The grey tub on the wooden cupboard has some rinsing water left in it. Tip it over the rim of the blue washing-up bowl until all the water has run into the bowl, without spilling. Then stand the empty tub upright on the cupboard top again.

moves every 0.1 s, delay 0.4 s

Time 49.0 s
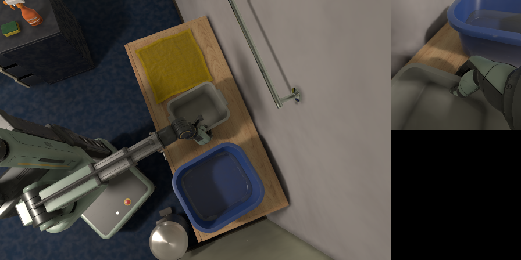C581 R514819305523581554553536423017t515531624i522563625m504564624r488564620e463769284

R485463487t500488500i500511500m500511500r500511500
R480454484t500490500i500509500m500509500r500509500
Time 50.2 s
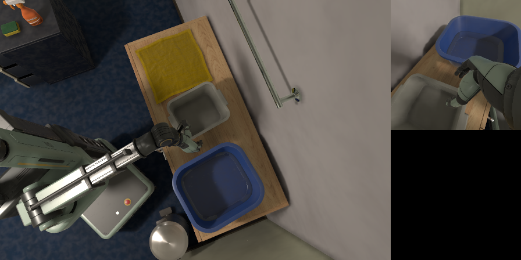C581 R497786292523581554553536423070t514504624i521589626m504590625r487590622e447743273

hold
hold
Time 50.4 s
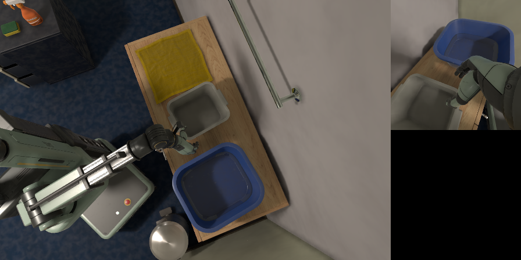C581 R493782290523581554553536423070t514504624i521589626m504589625r487590622e443739271

hold
hold
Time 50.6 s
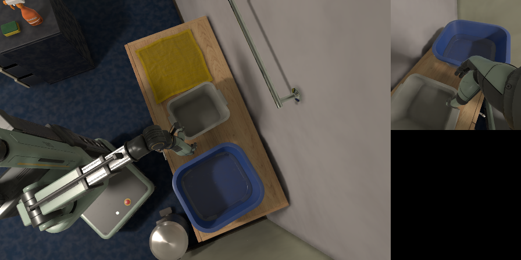C581 R492780289523581554553536423070t514504624i521589626m504589625r487590622e442738270

hold
hold
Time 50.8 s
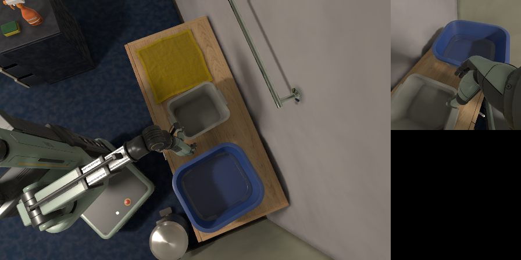C581 R492780289523581554553536423070t514504624i521589626m504589625r487590622e441738270

hold
hold
